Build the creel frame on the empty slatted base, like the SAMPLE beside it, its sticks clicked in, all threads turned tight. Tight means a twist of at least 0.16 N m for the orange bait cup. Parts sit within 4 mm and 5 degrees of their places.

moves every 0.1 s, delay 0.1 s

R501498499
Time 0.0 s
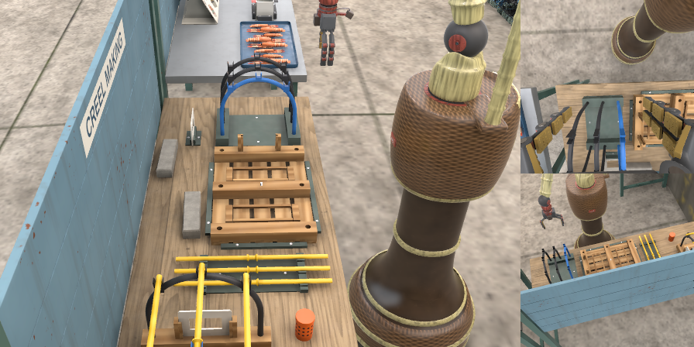C538 R562739746500600501505501400132e617593701

B502499500
B506497500
B513495500
B520492500
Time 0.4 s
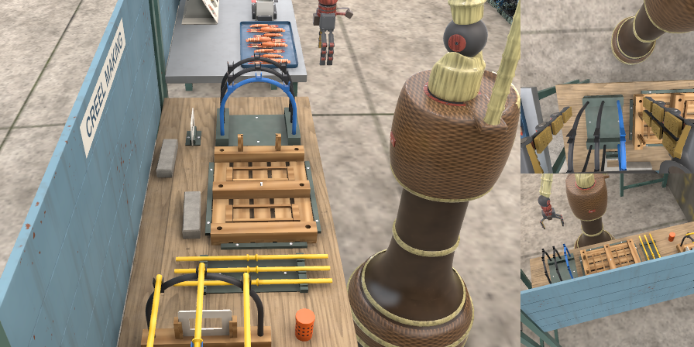C538 R561739747500600501505501400132e616593701

B526489500
B531487500
B536486500
B539484499
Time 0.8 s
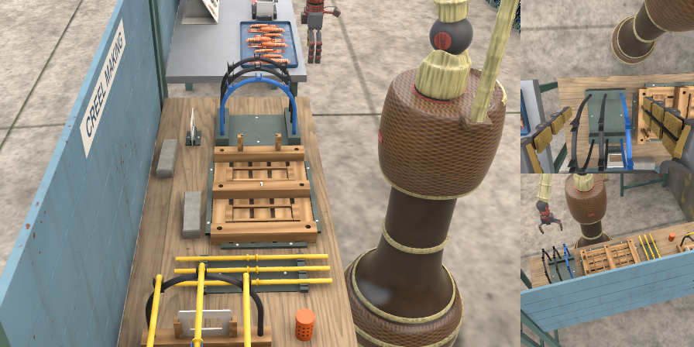C538 R549739751500600501505501400132e606594705

B541483499
B542483500
B542483500
B541483500
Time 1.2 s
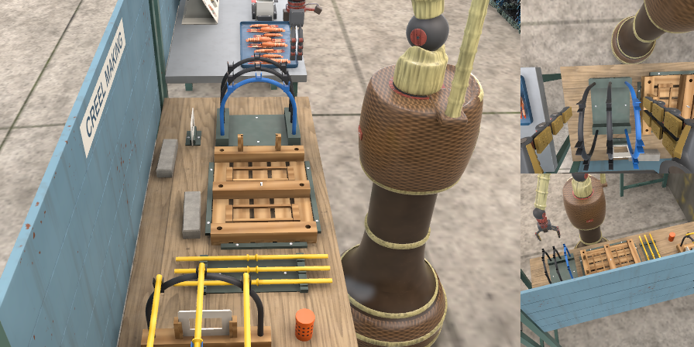C538 R532739757500600500505500400132e590593711

B539484500
B535486500
B530488499
B525490499
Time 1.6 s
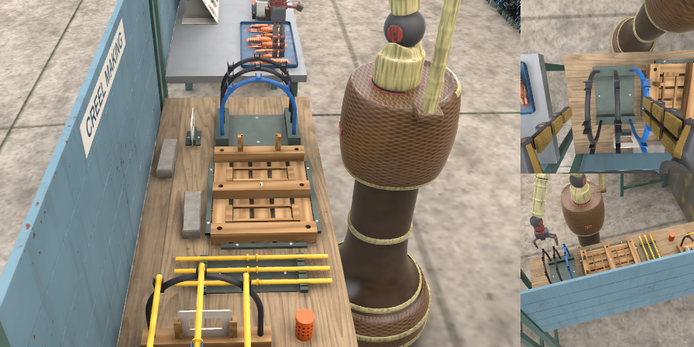C538 R517739763500600500504500400132e574593716

B519492500
B512495500
hold
hold
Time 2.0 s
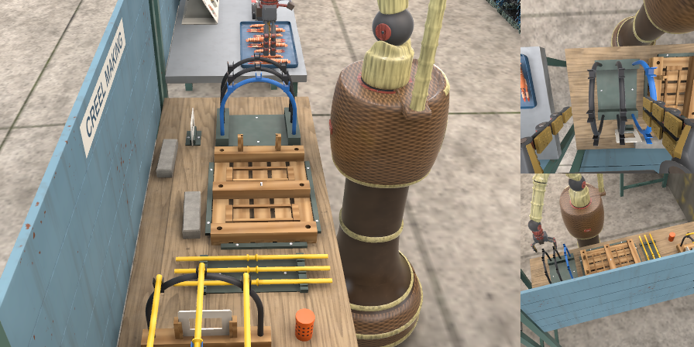C538 R510739765500600500504500400132e567593719

hold
R501501499
R499508500e495512502
R499516500e497520501
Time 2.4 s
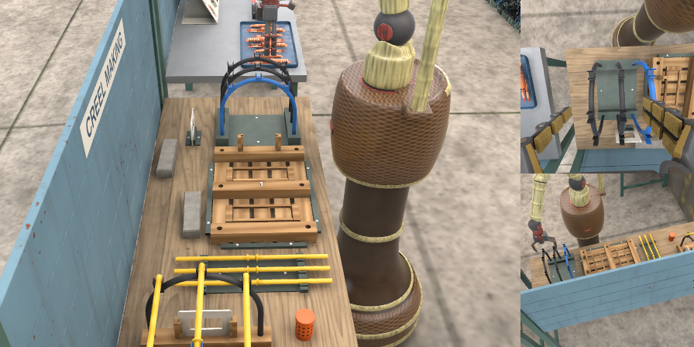C538 R511739765500600501504501400132e566593719

R500520499e498524500
R501516499e499520500
R502509498e498513501
hold
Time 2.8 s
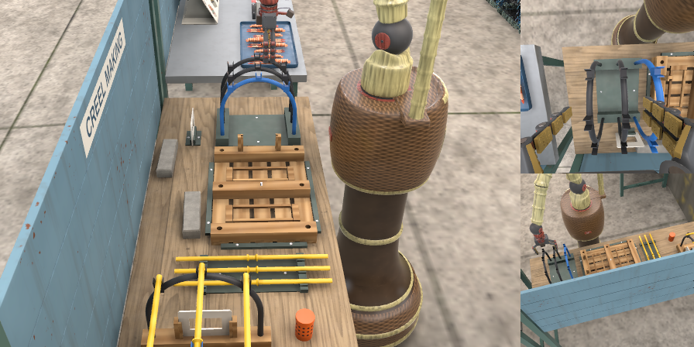C538 R510747765500600500504500400132e566601719

R501498499
hold
hold
R499489495500499500460
